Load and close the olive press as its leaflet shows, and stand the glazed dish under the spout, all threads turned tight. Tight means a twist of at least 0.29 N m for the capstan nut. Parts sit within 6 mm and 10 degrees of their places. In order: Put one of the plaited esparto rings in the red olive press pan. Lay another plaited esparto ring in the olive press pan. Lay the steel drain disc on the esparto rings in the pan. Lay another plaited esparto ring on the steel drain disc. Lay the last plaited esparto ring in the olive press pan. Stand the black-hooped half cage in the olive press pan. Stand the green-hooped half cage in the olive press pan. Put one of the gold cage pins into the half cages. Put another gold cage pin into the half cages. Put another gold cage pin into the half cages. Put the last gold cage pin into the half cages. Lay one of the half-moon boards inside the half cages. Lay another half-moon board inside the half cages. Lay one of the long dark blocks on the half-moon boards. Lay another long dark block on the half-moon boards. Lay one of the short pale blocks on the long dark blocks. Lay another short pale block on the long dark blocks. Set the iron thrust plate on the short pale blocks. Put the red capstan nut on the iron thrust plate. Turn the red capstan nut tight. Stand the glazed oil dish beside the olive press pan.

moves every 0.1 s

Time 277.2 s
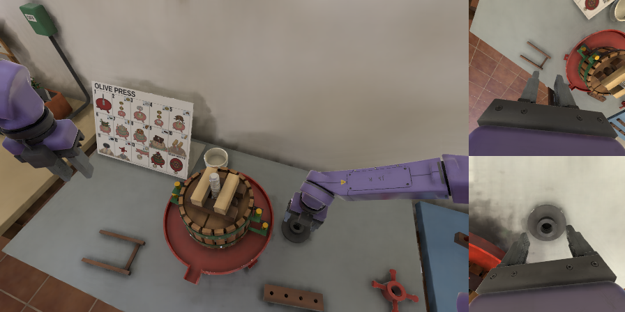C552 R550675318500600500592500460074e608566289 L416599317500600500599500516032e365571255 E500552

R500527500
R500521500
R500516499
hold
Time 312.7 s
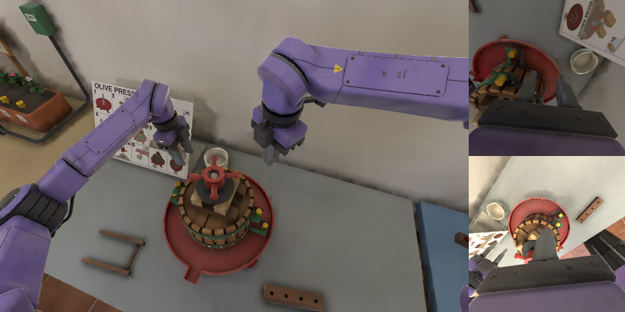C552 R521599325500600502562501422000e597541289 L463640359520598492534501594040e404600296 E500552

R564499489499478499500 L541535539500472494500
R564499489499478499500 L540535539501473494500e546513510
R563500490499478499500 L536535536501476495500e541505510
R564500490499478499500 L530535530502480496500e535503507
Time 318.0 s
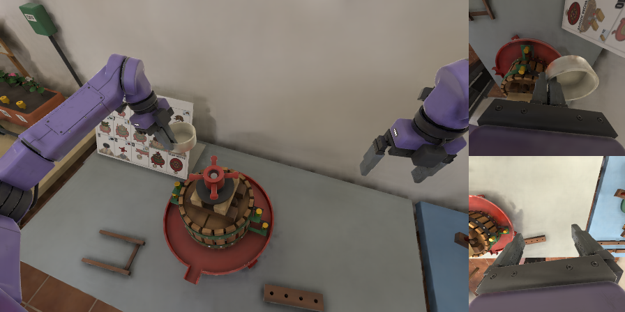C552 R580598315501600501598499481094e629560249 L452621353527595485549500587008e391586293 E500552

L445500457500514500500
L446499456500513500500
L450501456500514500500
L454504456499514500500
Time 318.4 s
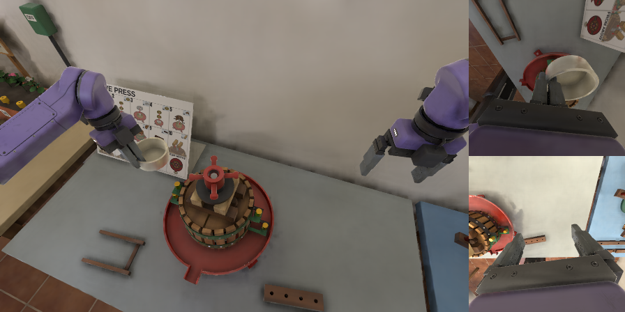C552 R580598315501600501598499481094e629560249 L433621338524595482563499578008e376583277 E500552

L461509456499514500500
L468512457499513500500
L477517456500513500500
L484521455500514500500
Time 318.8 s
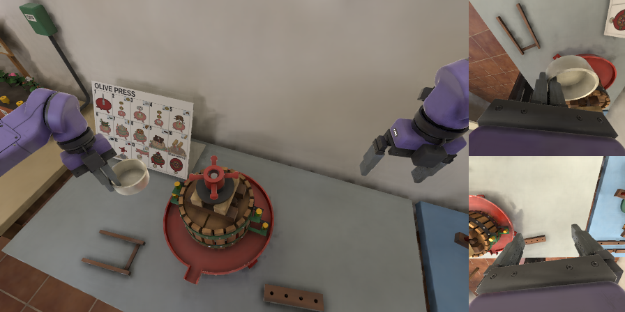C552 R580598315501600501598499481094e629560249 L421626322521595477575500566008e368579262 E500552

L491526454500514500500
L498530455500513500500
L507535454500513500500
L513538454500513500500
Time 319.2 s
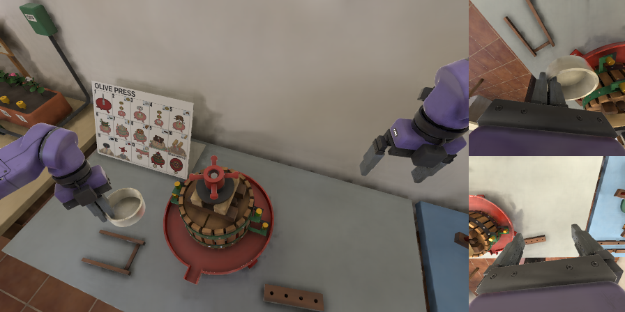C552 R580598315501600501598499481094e629560249 L418635308517595475584500555008e364576251 E500552

L518541454500513500500
L520542454500513500500
L521543454500513500500
L521543454500513499500
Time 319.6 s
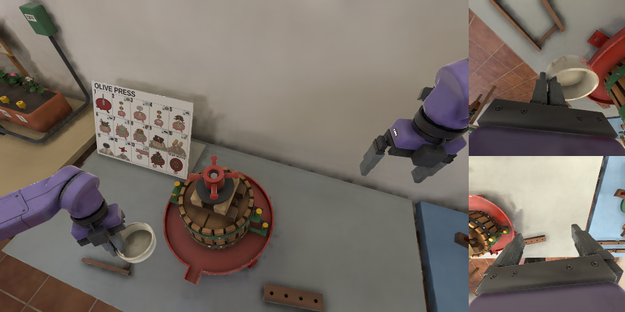C552 R580598315501600501598499481094e629560249 L425652290511595472592501539008e364576247 E500552

L522543454500513499500
L522542454500513499500
L522539458500512500500
L522535464500511500500e504525508
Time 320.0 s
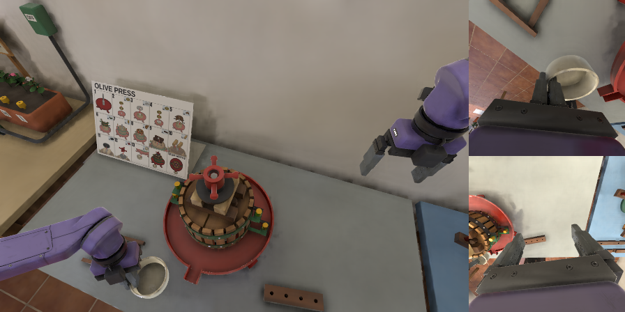C552 R580598315501600501598499481094e629560249 L433667274507595470597501524008e364581248 E500552

L523526477500508499500
L524519488500505499500
L526512500
L529509505
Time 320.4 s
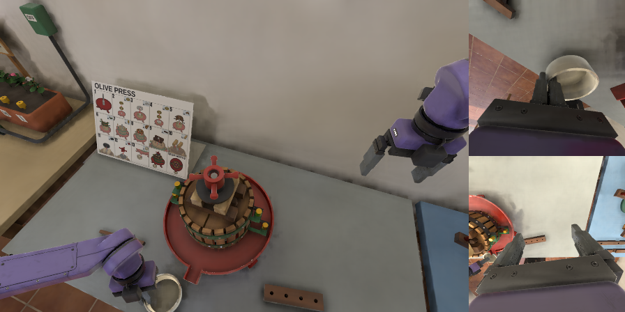C552 R580598315501600501598499481094e629560249 L441675268505595470599500516008e367591253 E500552

L529507507
L525506507
L516504504
hold
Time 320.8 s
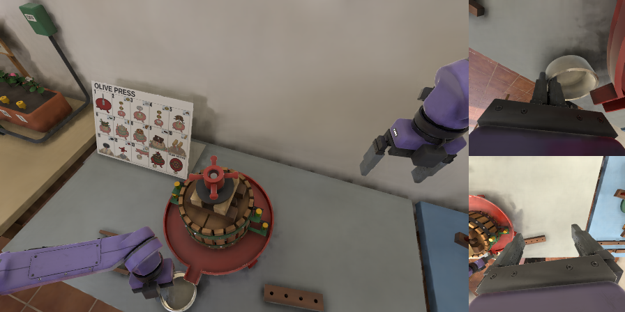C552 R580599315501600501598499481094e629560249 L450678270504595470599500516008e372599260 E500552

L502500500
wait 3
L500499500
hold
hold
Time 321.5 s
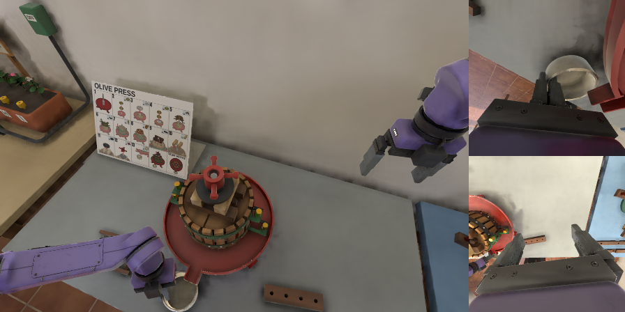C552 R580598315501600501598499481094e629560249 L450678270505595470599500516008e372599260 E500552

L506500501
L513502502
L518503503
L517504504
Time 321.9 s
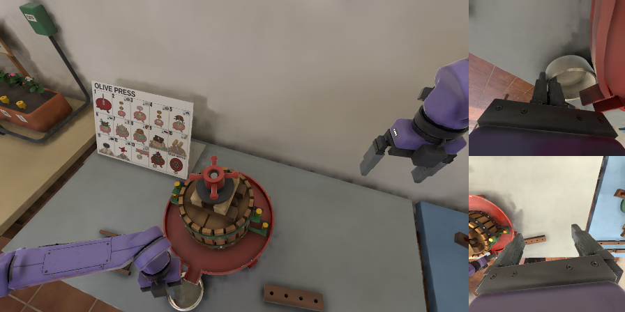C552 R580598315501600501598499481094e629560249 L455679270505595470599500516008e375602263 E500552

L513505503
L508506502
L504505500
hold
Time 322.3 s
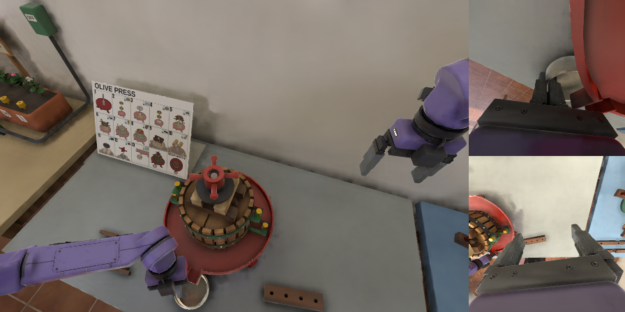C552 R580598315501600501598499481094e629560249 L458680271506595470599499516008e377604265 E500552

hold
L500501500
hold
L500501499499500501514
L499496498
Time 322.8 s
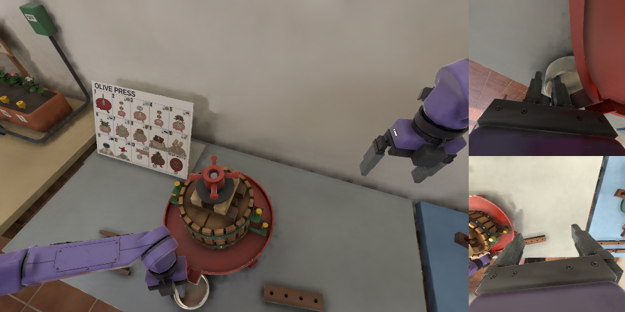C552 R580598315501600501598499481094e629560249 L458680271505595470599500516022e377605265 E500552

L498489496
L496477494
L494468494501500500500
L496459502502500501500
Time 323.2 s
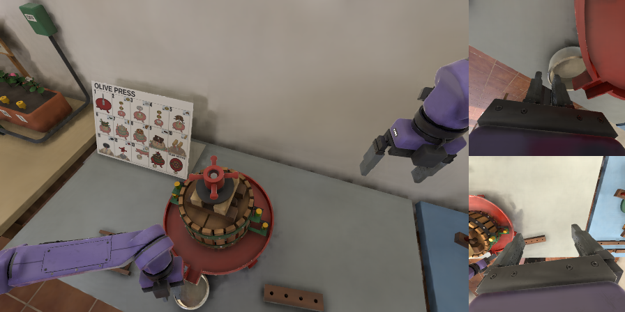C552 R580598315501600501598499481094e629560249 L456672269505595470599500516022e375601264 E500552

L498455513503500501500e495485504
L501450523503500501500e499486510
L502446529504500501500e501485514
L503443532504500501500e503483519
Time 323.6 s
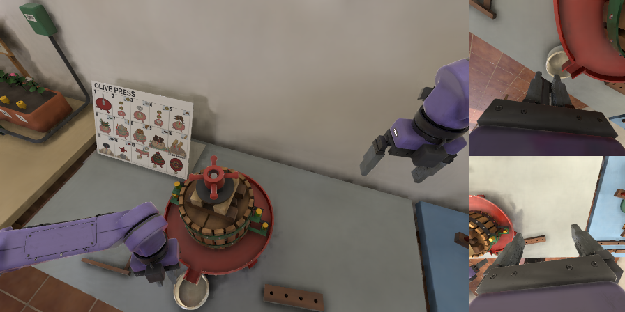C552 R580598315501600501598499481094e629560249 L456654277504597475599500516022e374595267 E500552

L504443532505500501500e505483521
L504443533505500501500e507482523
L503443533505500501500e508481523
L503443533504501501500e509480524
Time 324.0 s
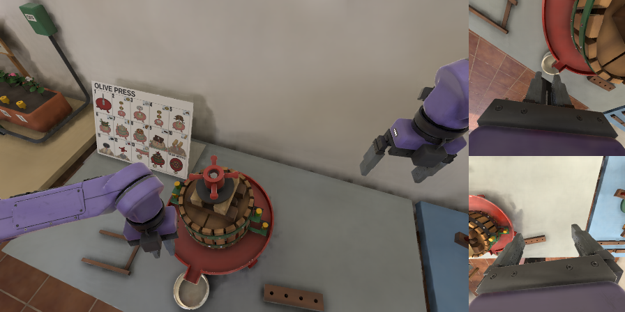C552 R580598315501600501598499481094e629560249 L458634289503598481599500516022e376589274 E500552

L502444533504501501500e510478523
L498449535504500501500e508478518
L491457538505500501500
L479471541505500501500
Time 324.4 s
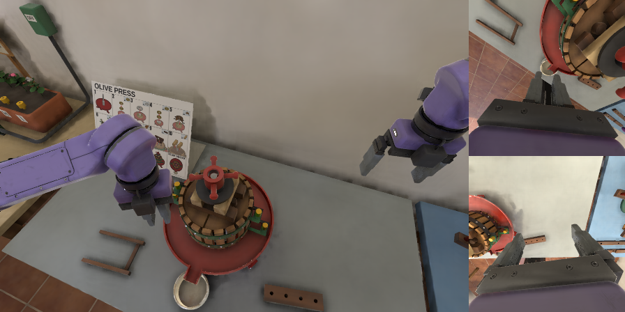C552 R580599315501600501598499481094e629560249 L456617301502599487599500516022e378582280 E500552

L468482543505500501500
L457487537505500501500
L451485529505500501500
L446480518505500501500
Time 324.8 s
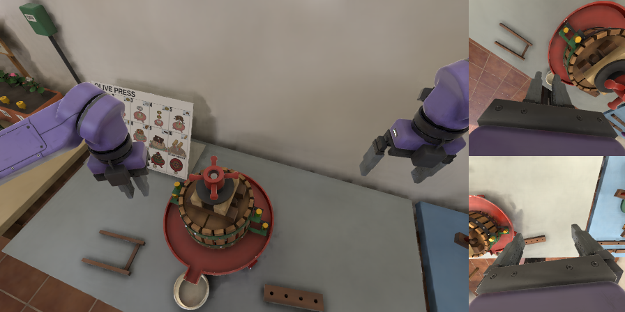C552 R580599315501600501598499481094e629560248 L442611314501600492599500516022e374575274 E500552

L443476510505500501540
L443474505505500501540
L447474504505500501540
L457479503504500501531
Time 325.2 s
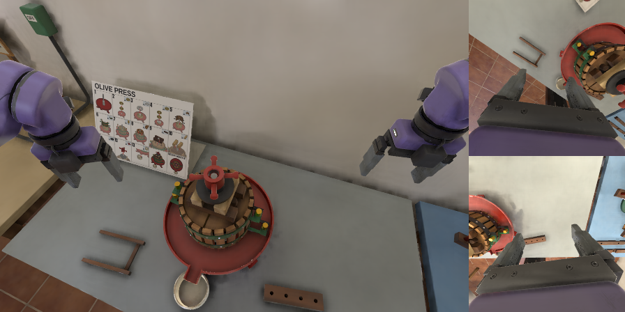C552 R580599315501600501598499481094e629560249 L422602317501600499599499516092e367570260 E500552

L468485503
L482492501501500501500
hold
hold
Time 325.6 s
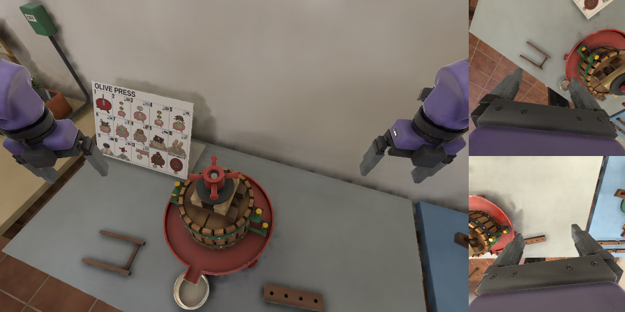C552 R580599315501600501598499481094e629560249 L416599317500600500599500516094e365569255 E500552

hold
hold
hold
hold
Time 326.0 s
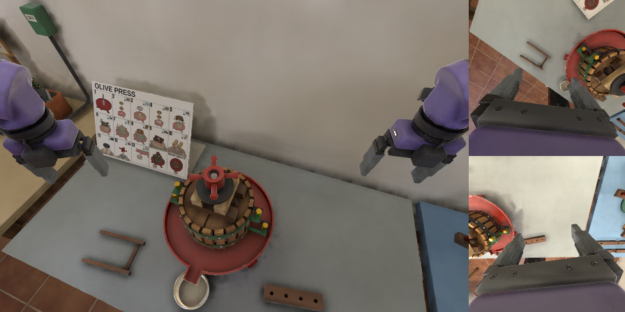C552 R580599315501600501598499481094e629560249 L416600317500600500599500516094e365569255 E500552

hold
hold
hold
hold
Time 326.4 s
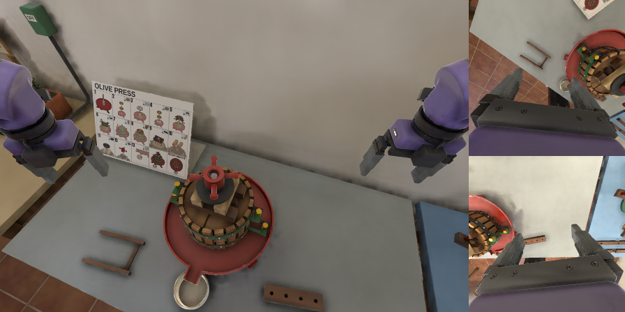C552 R580599315501600501598499481094e629560249 L416600317500600500599500516094e365569255 E500552

done
